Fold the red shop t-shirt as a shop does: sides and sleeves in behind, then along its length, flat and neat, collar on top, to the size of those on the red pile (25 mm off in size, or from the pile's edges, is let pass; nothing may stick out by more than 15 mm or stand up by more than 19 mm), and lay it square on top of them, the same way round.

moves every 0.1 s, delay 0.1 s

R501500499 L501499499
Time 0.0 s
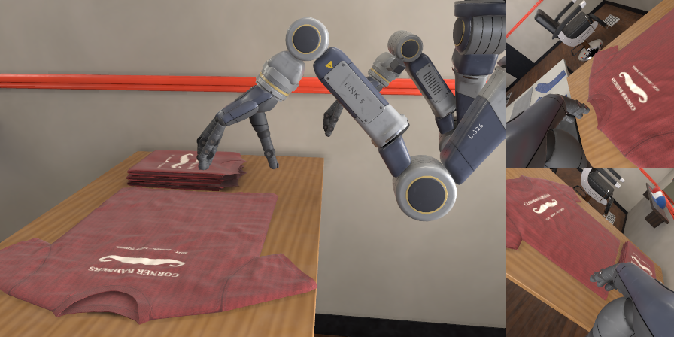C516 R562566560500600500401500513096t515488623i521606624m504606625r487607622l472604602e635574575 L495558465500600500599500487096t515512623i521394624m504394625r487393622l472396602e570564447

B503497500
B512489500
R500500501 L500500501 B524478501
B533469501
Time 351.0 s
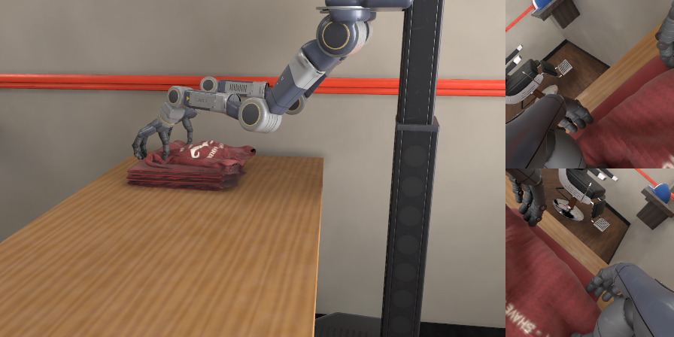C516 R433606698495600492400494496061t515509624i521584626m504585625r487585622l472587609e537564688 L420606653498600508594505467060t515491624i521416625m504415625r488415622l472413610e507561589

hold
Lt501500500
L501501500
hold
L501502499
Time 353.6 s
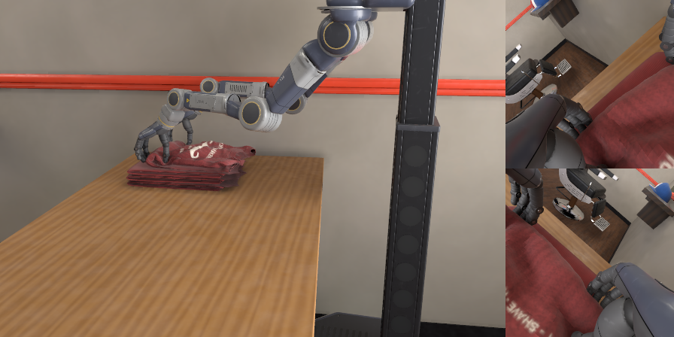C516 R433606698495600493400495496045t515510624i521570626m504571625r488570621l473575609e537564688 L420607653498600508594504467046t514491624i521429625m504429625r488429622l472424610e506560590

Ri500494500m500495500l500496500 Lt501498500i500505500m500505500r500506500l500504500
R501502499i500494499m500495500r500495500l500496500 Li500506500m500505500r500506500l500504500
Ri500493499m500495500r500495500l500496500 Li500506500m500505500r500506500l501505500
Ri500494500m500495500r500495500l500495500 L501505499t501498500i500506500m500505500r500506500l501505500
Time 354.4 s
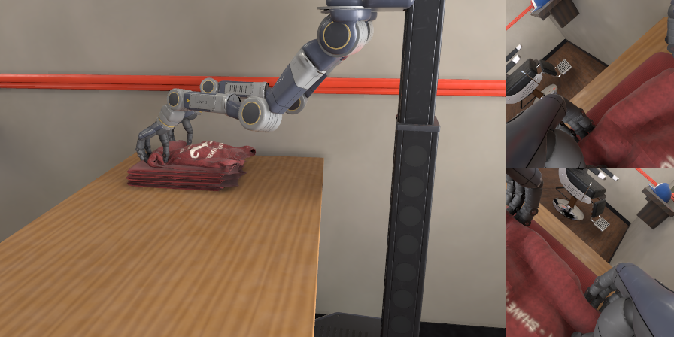C516 R433607698495600493400494496033t515510624i521558626m504559625r488557622l473564609e537564688 L420607653498600508594505467034t514491624i521442626m504442625r488444622l472436610e506560590

Ri500494500m500495500r500495500l500494500 Li500507499m500505500r500506499l500506500
Ri500495500m500495500r500495500l500494500 Lm500504500r500506499l500506500
Ri500494499m500495500r500494500l500494500 Li500506499m500504500r500505500l500506500
Ri500493498m500495500r500494500l500494500 Li500506499m500505500l500506500
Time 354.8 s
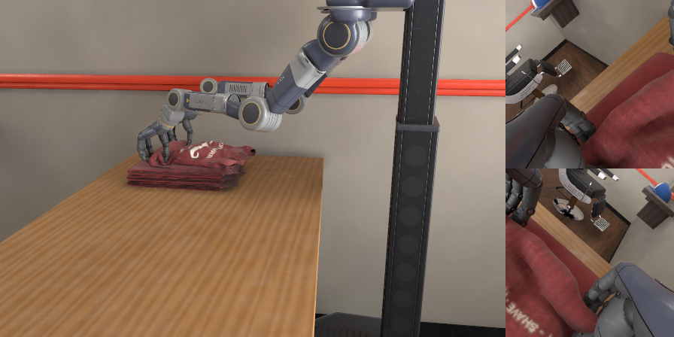C516 R433607698495600493400495496028t515510624i521553626m504553626r487551622l473556610e537564688 L420607653498600508594505467029t514492624i521448626m504448625r488451622l472443610e506560590

Rm500495499l500494500 Ll500506499
Rt500509500i500498500m500499500l500495500 Li500505499m500505500l500506499
Rt501523497i499494497m500497498 Lt502476498i499508497m500503498
Rt503537492i498486493m500493496 Lt503462493i498514494m501506496
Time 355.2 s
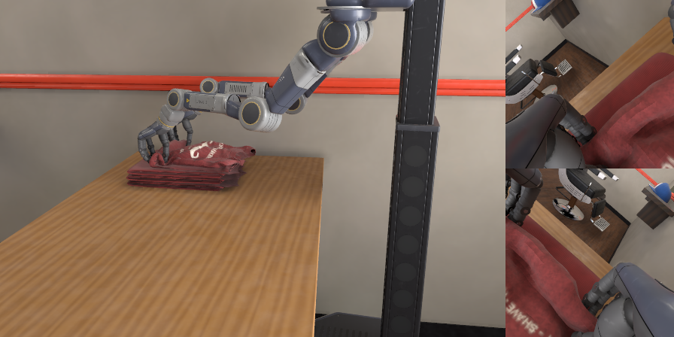C516 R433607698495600493400495496019t515515624i521549625m504549625r487547622l473550610e537564688 L420607653498600508594505467021t514490624i521455624m504453625r488453622l472451609e506560590

R501502499t504543486i497480490m501489494 Lt505451486i497517491m501509495
Rt504534488m501490496 Lt504460486m501510496
R500502500t504534487i499481491m502490496 Lt504463486
Rt504535487 L501504499t504462486
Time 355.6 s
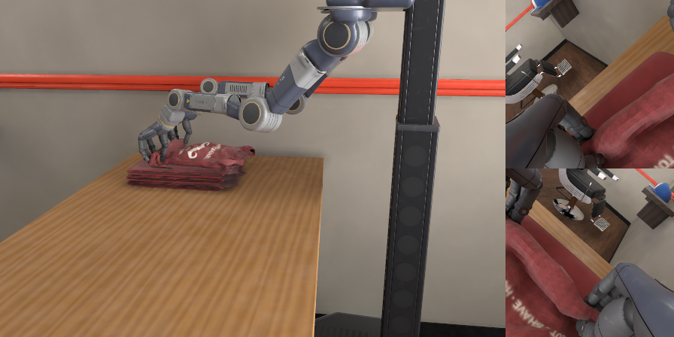C516 R433607698495600492400494496004t515526623i521546624m503546625r487547622l473549610e537564688 L420607653498600508594505467006t515476624i521455624m504454625r488452622l472451609e506560590

Rt504537485
Lt504461485i497517491
Rt504538485
R501503499 L500505499
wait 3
L501504499
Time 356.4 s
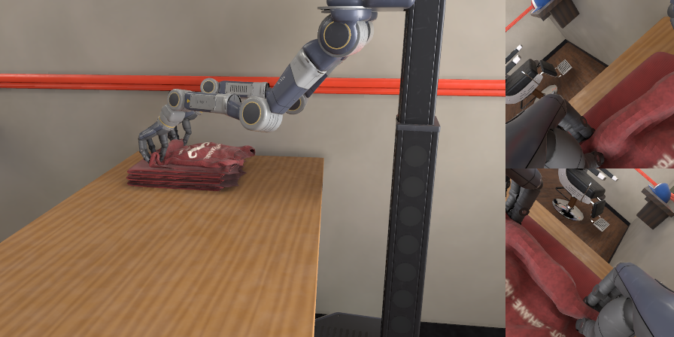C516 R433607698495600493400494496004t515527624i521547624m503547625r487547622l473549610e537564688 L420607653498600508594505467005t515475624i521454624m504454625r488452622l472451609e506560590

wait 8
R500500500 L500501498
R500496500 L501497498
R500492500 L501493497
R500488500t504537484 L501488496
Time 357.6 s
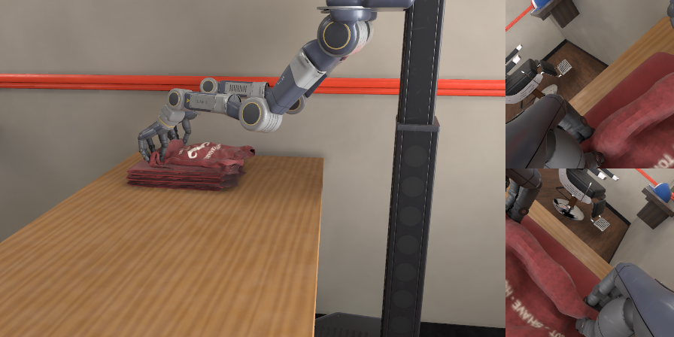C516 R433605698495600492400495496004t515528624i521547624m503547625r487547622l473549610e536564688 L420606653498600508594505467005t515474624i521454624m504454625r488452622l472451609e507561589

R500485499501501500500 L502485496
R501483499 L503483496
R501483499 L503483496
R501483500 L503483496
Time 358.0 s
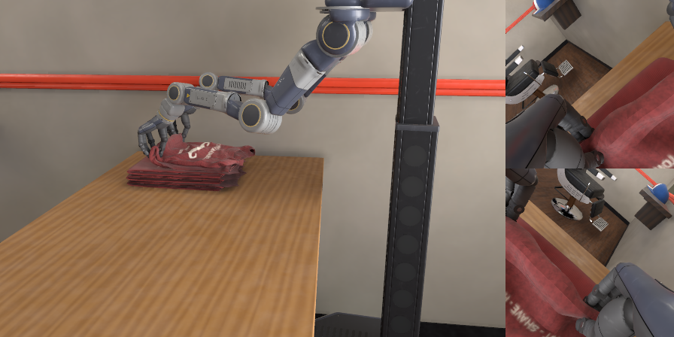C516 R432600698495600493400495497004t515528624i521547624m503547625r487547622l473549610e536563688 L421600652498600508594505467005t515474624i521454624m504454625r488453622l472451609e507561588

R501483500 L504483496
R502484499 L505484496
R504485499 L507485495
R506486499 L508485495
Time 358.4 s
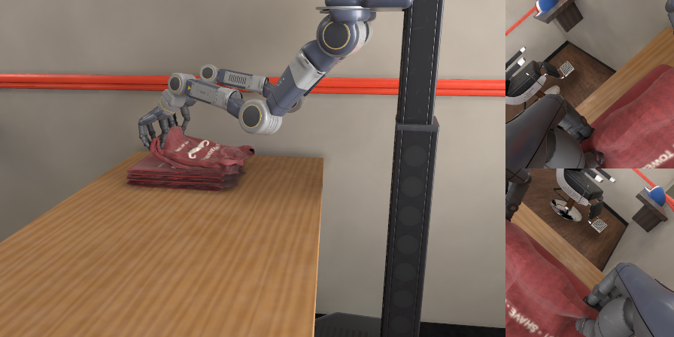C516 R433593698495600493400495497004t515528624i521547625m503547625r487547622l473549610e535562689 L422593650498600508594505467005t515474624i521454624m504454625r488453622l472451609e507562587

R506487499 L508487495
R506489498 L508489495
R505491498 L508491496
R504493499 L506493497
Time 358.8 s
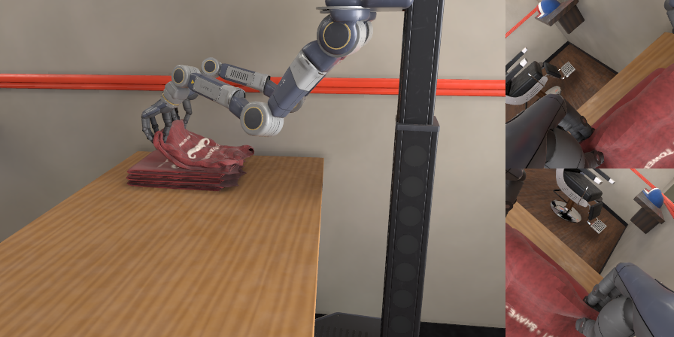C516 R435587697495600493400495497004t515528624i521547625m503547625r487547622l473549610e536563689 L426588649497600508594505467005t515474624i521454624m504454625r488453622l472451609e508563586

R503495500 L503496498
L502498498
hold
hold
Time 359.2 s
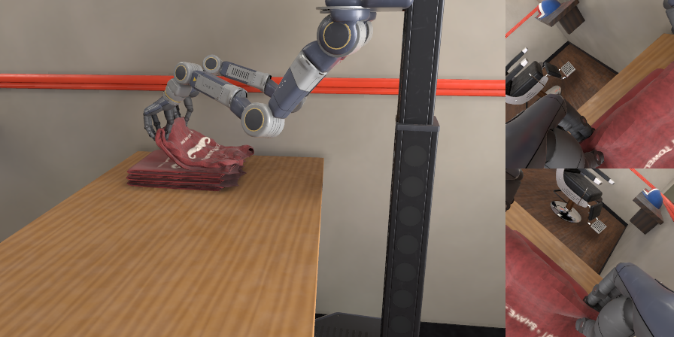C516 R435586697495600493400495497004t515528624i521547625m503547625r487547622l473549610e536563689 L427587648498600508594505467005t515473624i521454624m504454625r488453622l472451609e508563586

hold
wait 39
R501498499e496501502 Le497502500
Re495504502 L501498499e496505501
Re495506502 Le495507502
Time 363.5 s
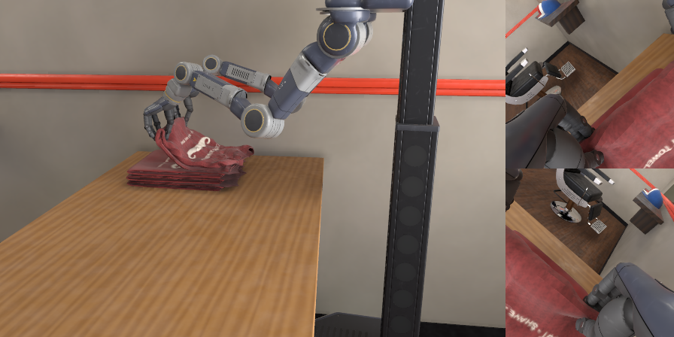C516 R435586697495600493400495497004t515528624i521547625m503547625r487547622l473549610e535564689 L427587648498600508594505467005t515473624i521453624m504454625r488453622l472451609e508565586

Re494507502 Le494508502
Re493509503 Le494510502
Re492510503 Le493511503
Re492510502 Le493511503
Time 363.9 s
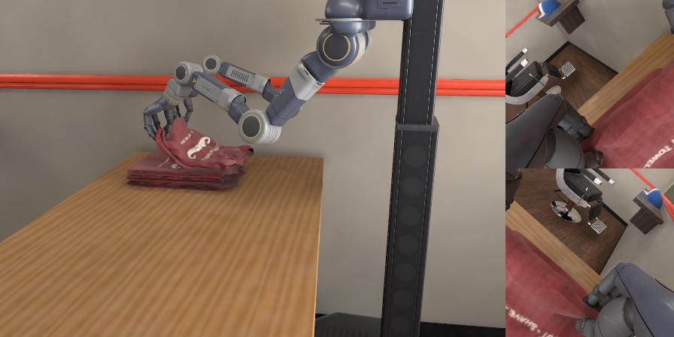C516 R435586697495600493400495497004t515528624i521547625m503547625r487547622l473549610e533569690 L427587648497600508594505467005t515473624i521453624m504454625r488453622l472451609e506569587

Re493509502 Le494510503
R501499500e494507502 L501499499e495508503
Re495505502 Le496506502
L501500499
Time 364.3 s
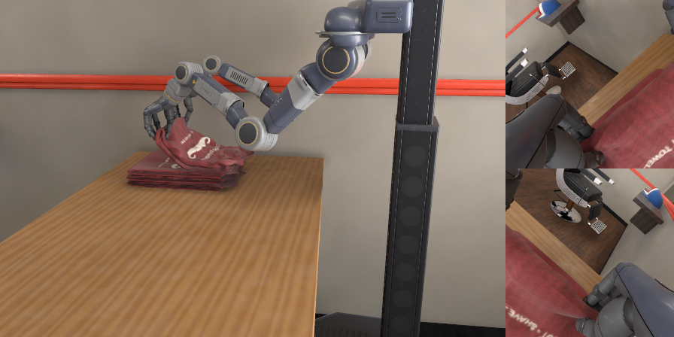C516 R435586697495600493400495497004t515528624i521547625m503547625r487547622l473549610e531573691 L427586648498600508594505467005t515473624i521453624m504454625r488453622l472451609e504574588

hold
hold
hold
hold
hold
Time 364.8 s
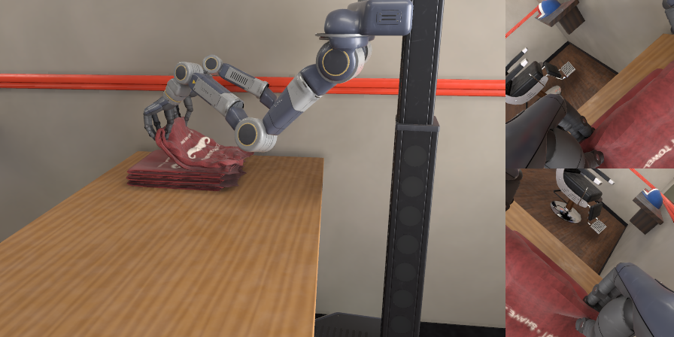C516 R435586697495600493400495497004t515528624i521547625m503547625r487547622l473549610e531573691 L427587648498600508594505467005t515473624i521453624m504454625r488453622l472451609e504574588

R499501499 L499500499
R497502499 L497501499501500501500
R496502500500499501500 L495501499
R495502500 L495503499500500501500
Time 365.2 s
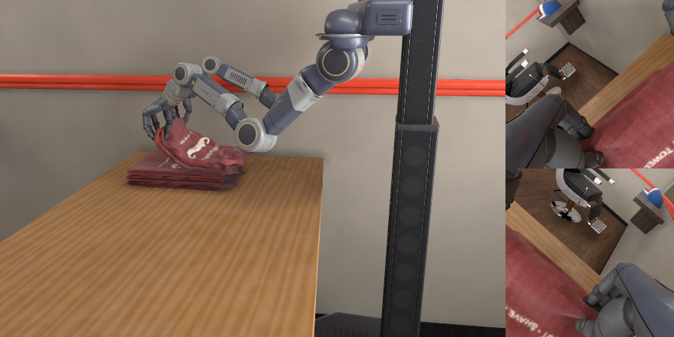C516 R434587697495600493400494497004t515528624i521547625m503547625r487547622l473549610e530572691 L425587648497600509594506467005t515473624i521453624m504454625r488453622l472451609e504574588

R494502500500500502500 L494503499500500502500
R493503500 L494503499501500502500
R493504500500500502500 L493504499
R493504500500500502500 L493505499501500501500
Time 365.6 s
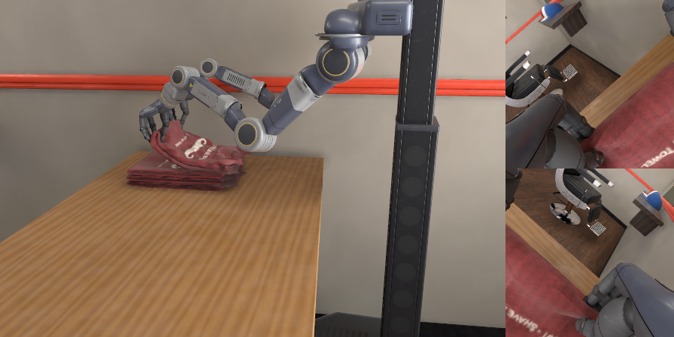C516 R430589698492599493400492497004t515528624i521547625m503547625r487547622l473549610e530572691 L422589648495599510594508467005t515473624i521453624m503454625r488453622l472451609e503573588

R493506500500500502500 L492504500501500502500
R492506500500500502500 L493505499501499502500
R492506501500500502500 L493505499501499502500
R493506501500500502500 L493507499500500502500
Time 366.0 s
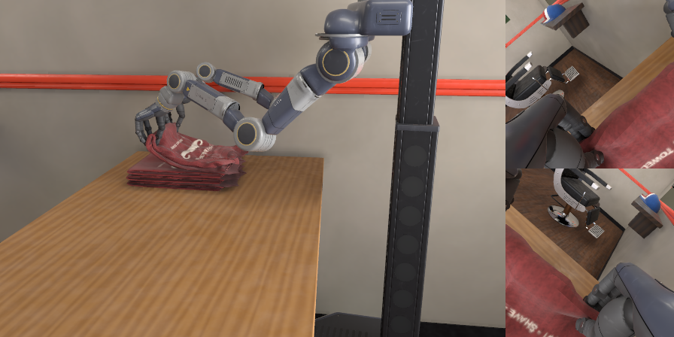C516 R426592698490599493401490497004t515528624i521547625m503547625r487547622l473549610e529571690 L418592649492599511594511468005t515473624i521453624m503453625r488453622l472451609e503573588

R493507500 L493507500500500502500
R493507500 L493507500
R493507500 L493506500
R494507500 L494507499
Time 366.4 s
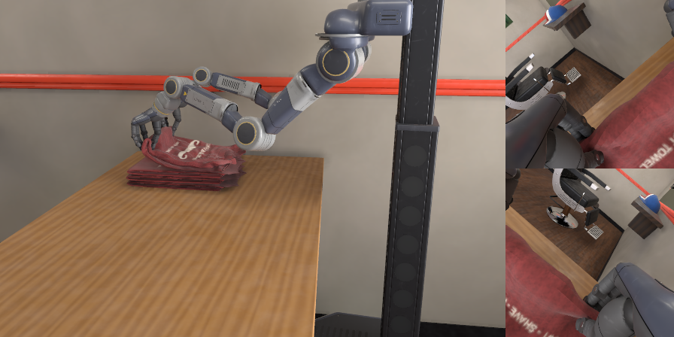C516 R423595698489599493401489497004t515528624i521547625m503547625r487547622l473549610e527569690 L415595649491599511594512468005t515473624i521453625m503453625r488453622l472451609e502572588

R495508500 L494508499
R494507500500500501500 L495507499
R495506500 L495507499
R496506501 L495507500
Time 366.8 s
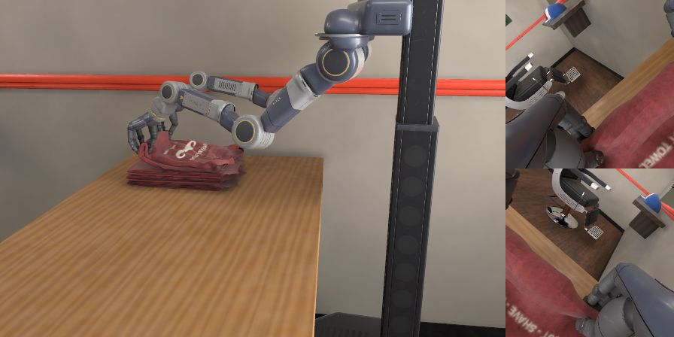C516 R420599698488599492401488497004t515528624i521547625m503547625r487547622l473549610e526568690 L412599649491599511594512468005t515473624i521453625m503453625r488453622l472451609e502571588

R497507501 L496506500
R497506500 L498505499
R498504500 L498505499
R499503500 L498504499
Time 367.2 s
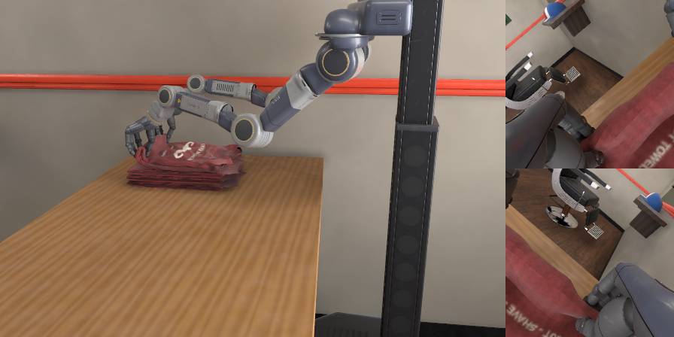C516 R418602698488599492401488497004t515528624i521547625m503547625r487547622l473549610e525566689 L410602649491599511594512468005t515473624i521453625m503453626r488453622l472451609e501571589

hold
L501500499
hold
R501499500
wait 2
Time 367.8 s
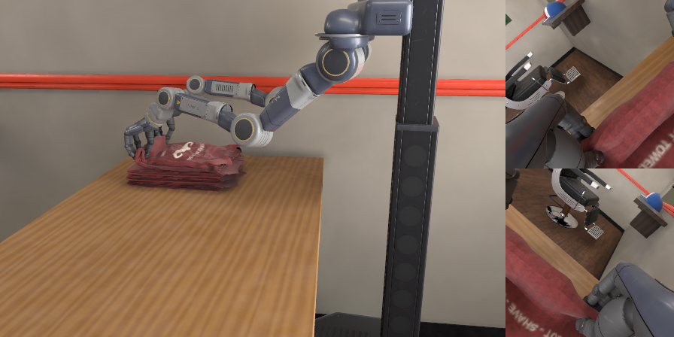C516 R417603699488599492401488497004t515528624i521547625m503547625r487547622l473549610e525566689 L410602649491599511594512468005t515473624i521453625m503453626r488453622l472451609e501571589

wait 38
R500499499t504536485i497481490r500501500 L500499499t504464486m502509494
R498499500t502525492i499494497m501502499r499509501l497509502 L498499500t502475492i499506497m501498498r499491501l498491503
R498499500t500499500i500520503m499524502r498527502l498521503 L498499500t501500500i500480502m499476502r499477502l497474504
R498499499t499478501i500535501m499540501r498537501l499535500 L498499500t500521501i500465501m500465502r499466501l500464500
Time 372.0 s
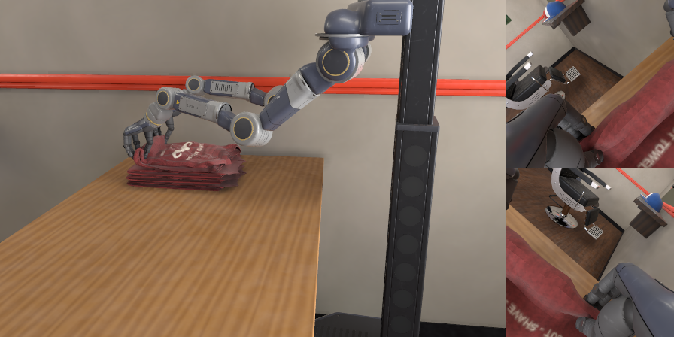C516 R417603699488599493401488497008t516531624i522553626m503555627r486557623l470558612e524565689 L409602649491599511594512468009t515470623i521447626m503445626r487443623l469440612e501570589

R498498499t499471501i499535499m501532500r500526499l502530498 L498499500t500527501i499465499m501469500r500472499l503473498
R498499499t500476500m502516498r502512498l502519497 L498498501500501500500t499523500i499476498m502484498r501484498l503485497
R498499499t500491499m502506498r502508498l502508498 L499499501t500508499i500490499m502491498r501490498l502492498
R499499499t500499500r501506499l501503499 L499499501l501495498
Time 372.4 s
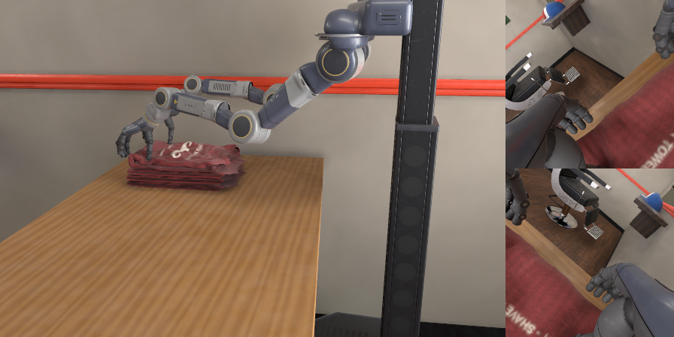C516 R415603699488599492401488497068t515504625i521588625m504586626r487584622l472589609e522563689 L407602650491599511594512467067t515496624i521412625m504415626r487415622l472412610e500568590

R499499499 L498499501t500499500
R498499499 L498499500i500501500r500499500
R498498499t500501500 L498499500
R498498499 L498499500l500501501
